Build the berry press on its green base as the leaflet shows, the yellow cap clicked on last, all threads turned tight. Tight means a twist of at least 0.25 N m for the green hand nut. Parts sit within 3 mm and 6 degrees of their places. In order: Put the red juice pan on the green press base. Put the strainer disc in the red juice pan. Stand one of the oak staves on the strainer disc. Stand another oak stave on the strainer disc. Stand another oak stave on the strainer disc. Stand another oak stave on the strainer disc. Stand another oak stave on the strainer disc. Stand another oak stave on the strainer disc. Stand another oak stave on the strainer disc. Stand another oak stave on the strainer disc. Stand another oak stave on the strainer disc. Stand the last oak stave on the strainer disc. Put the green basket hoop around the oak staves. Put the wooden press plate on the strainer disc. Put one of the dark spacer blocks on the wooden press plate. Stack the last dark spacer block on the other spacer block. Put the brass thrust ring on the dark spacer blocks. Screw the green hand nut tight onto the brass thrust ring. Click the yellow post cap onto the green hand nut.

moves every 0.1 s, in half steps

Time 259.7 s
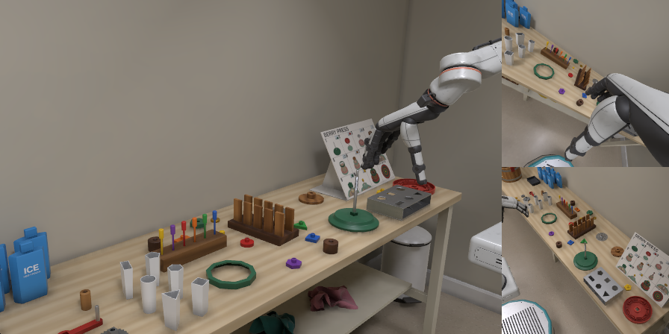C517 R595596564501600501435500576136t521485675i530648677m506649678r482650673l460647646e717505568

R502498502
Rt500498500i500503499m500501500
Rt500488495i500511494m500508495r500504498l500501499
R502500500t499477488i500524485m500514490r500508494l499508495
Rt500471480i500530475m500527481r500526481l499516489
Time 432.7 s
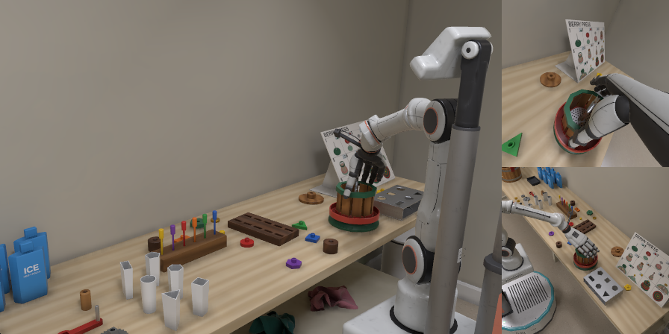C517 R595649682477597511542500591136t521505680i534683658m505682671r478679661l453662635e620559545

Rr501501499
hold
hold
R500484498
R500464498
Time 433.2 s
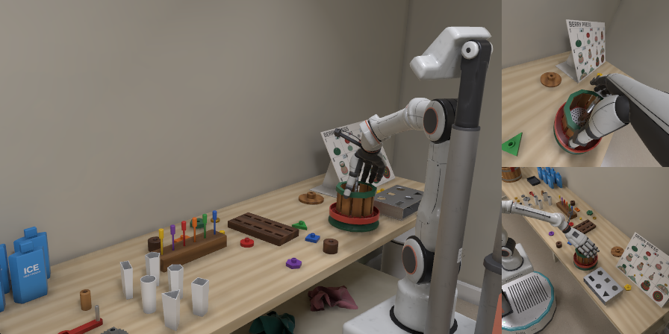C517 R595649682477597510542500591136t521505680i534683658m506681671r478680660l453662635e620559545

R500442498
R500428498
R498424498
R498430498
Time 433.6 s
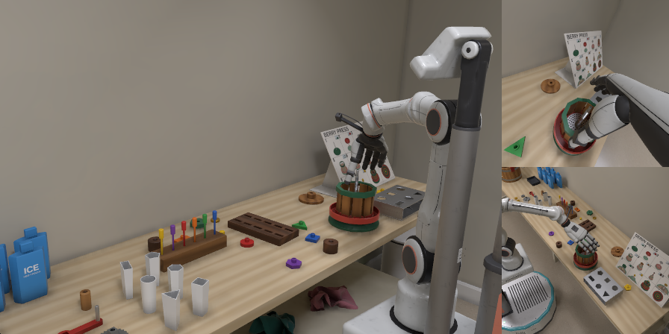C517 R595634681477597511542500591136t521505680i534683658m506681671r479680660l453662635e621559541

R500446500
R500462500
R500480500
hold
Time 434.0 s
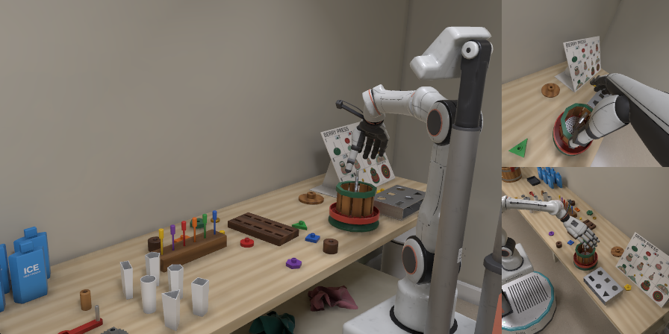C517 R595625681477597511542500591136t521505680i534683658m506681671r479680660l453662635e621559541

hold
Ri500499501
Rt500498500i498495504m500489504r500498501
Rt500492498i493484510m499445506r500472510l501489508
Rt500485497i489477513m501397476r504405498l507446517
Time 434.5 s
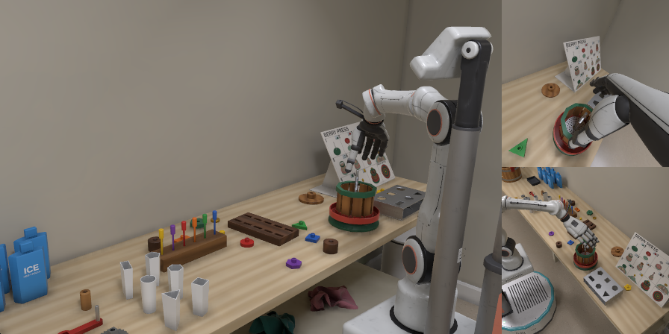C517 R595626681477597510542500591136t521502680i531677663m505661677r479672664l454660637e621559541

Rt500483496i490477512m503401436r507385454l515404490
Rt500487497i494481508m503444437r506419425l515411445
Rr503474440l508455435
Rm501497490l501491464
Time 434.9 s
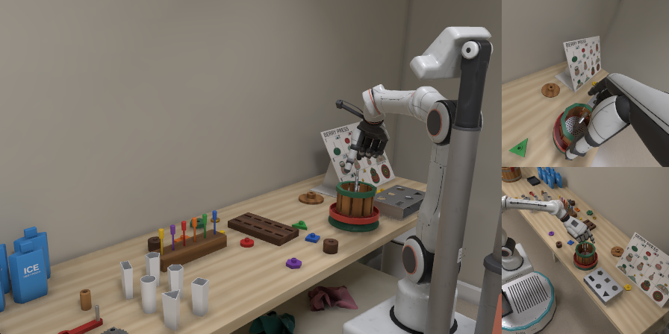C517 R595625681477597510542500591100t521485675i521650675m508562613r485557600l470554597e621559541

Ri500498501m501500493r500501494l500501489
hold
Rm500501497l501500497
Rl501500498
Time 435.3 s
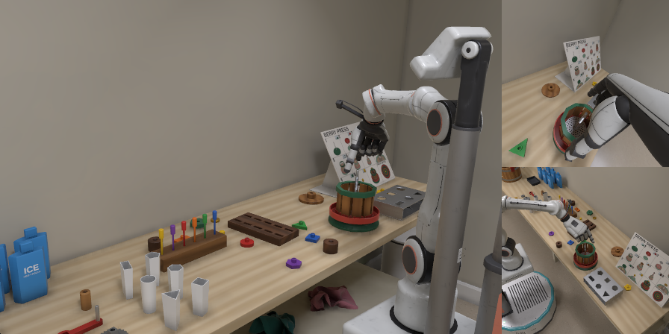C517 R595626681477597511542500591100t521484675i521648676m509562606r486557594l469555586e621559541

hold
R500500500t500508502i500498501
R494510513t500514502i500492502
R486522532500498498500t500516501i500489501
R476538555499498496500t500512500i500489500
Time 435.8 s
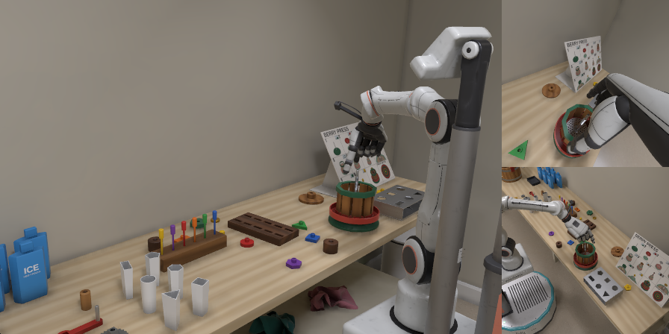C517 R594628685477597510542500591082t521498677i521639678m509562606r486557594l470555585e620559544

R469548570497498493500t500510500i500489500
R463556579497498491500t500512500i500488500
R461556582499496492500t500513500i500487500
R461558582501496494500t500511500i500489500
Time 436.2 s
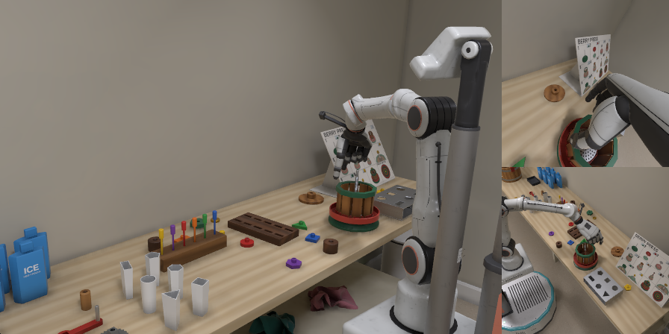C517 R586640701483598507539501592059t521512677i521623678m509562606r486557594l470555585e615561564

R463556581501498494500t500510500i500488500
R463556581501498492500t500509500i500488500
R463556581501496492500t500509500i500489500
R463556583501496494500t500502500i500496500m500500499r500500499
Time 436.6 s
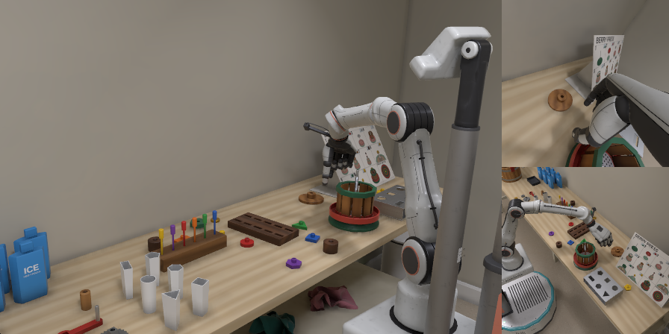C517 R578652718488599505537500593040t521524677i521608678m509562606r486557594l470555585e608569585

R463554581501498494500t500498500i500499500m500500499
R463554579501498494500t500502500i500498500m500500501
R467550573503496494500t501507499i501492499m500500499r500500499l500500499
R473538558503498494500t500502500i500498500m500500501r500500501l500500501
